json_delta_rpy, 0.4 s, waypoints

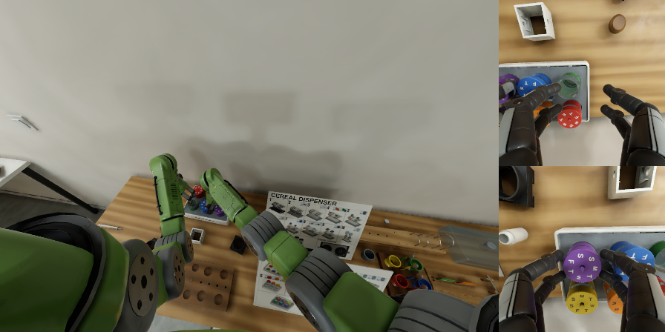R 458 222 93, 0 0 -100, 3 100 0, 53, tips 19 -34 146, 18 35 146, -18 35 146, -18 -34 146. L 462 404 143, 0 0 -100, 10 100 0, 62, tips 18 39 146, 18 -39 146, -18 -39 146, -18 39 146. Base. Camera 110 16 881, 63 10 -77, 16 -99 0

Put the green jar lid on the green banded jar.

{"right": {"position": {"x": -0.3, "y": -0.9, "z": 10.0}, "grip": 0.44, "thumb": {"thumb_x": -1.0, "thumb_y": -2.0, "thumb_z": 1.0}, "index": {"index_x": 0.0, "index_y": 1.0, "index_z": 1.0}, "middle": {"middle_x": 0.0, "middle_y": 1.0, "middle_z": 1.0}, "ring": {"ring_x": 0.0, "ring_y": -2.8, "ring_z": 0.0}}, "left": {"position": {"x": -0.4, "y": -0.2, "z": 0.2}, "grip": 0.50, "thumb": {"thumb_x": 0.0, "thumb_y": 0.2, "thumb_z": 0.0}, "index": {"index_x": 0.0, "index_y": -0.4, "index_z": 0.0}, "middle": {"middle_x": 0.0, "middle_y": -0.4, "middle_z": 0.0}, "ring": {"ring_x": 0.0, "ring_y": -0.3, "ring_z": -0.4}}, "base": {"forward": 0.1, "left": 0.1, "turn_left": 0.0}}
